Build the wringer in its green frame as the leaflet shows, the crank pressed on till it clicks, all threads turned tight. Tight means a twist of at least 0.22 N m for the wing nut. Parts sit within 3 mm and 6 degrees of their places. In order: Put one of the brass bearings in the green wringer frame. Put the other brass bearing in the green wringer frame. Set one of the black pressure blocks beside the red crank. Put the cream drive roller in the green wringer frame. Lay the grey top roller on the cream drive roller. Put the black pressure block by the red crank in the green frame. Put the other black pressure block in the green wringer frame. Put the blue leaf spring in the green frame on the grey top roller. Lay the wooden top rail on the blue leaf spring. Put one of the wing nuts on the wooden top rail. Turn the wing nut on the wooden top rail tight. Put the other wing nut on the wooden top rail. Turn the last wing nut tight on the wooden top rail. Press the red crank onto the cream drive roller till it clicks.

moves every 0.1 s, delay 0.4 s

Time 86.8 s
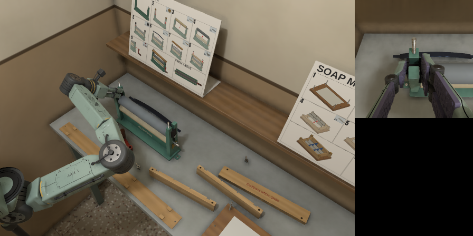C548 R426729493549567556575500434025e447700386

hold
hold
hold
R496496496499500500508
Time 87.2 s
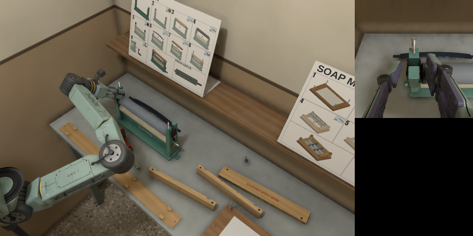C548 R426729493549567556575500434042e447700386

R492491491
R487484486
R482479485501498500500
R474477498501489500500
R465478514502479500500
R460481526502473500500
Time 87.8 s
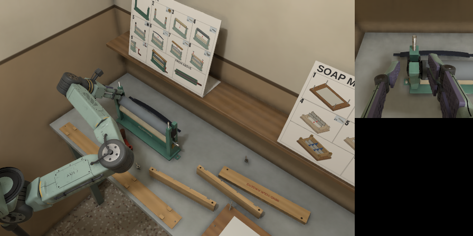C548 R424726491549567555575500434050e447699385

R457482531503469500500
R456482532504468501500
R457483532504469501500
R465485526503474500500
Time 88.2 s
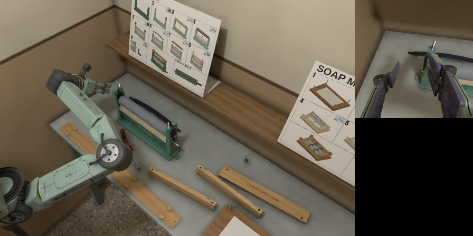C548 R411717492536566566587501451050e447696385

R475490518502481500500
R487494510502490501500
hold
hold
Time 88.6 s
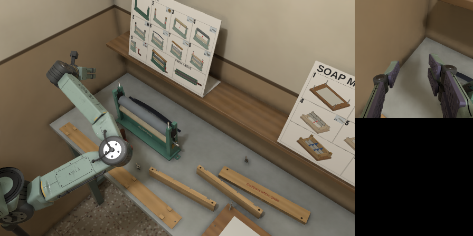C548 R393709505504563577600502493050e446701391

hold
B501499500
B502496500
B504492500
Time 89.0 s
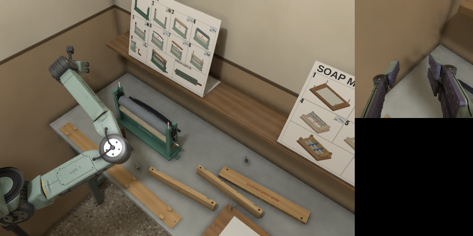C548 R389707509494562578600503506050e444703396

B506488500
B509484500
B511480500
R500500500 B513476500
B515472500
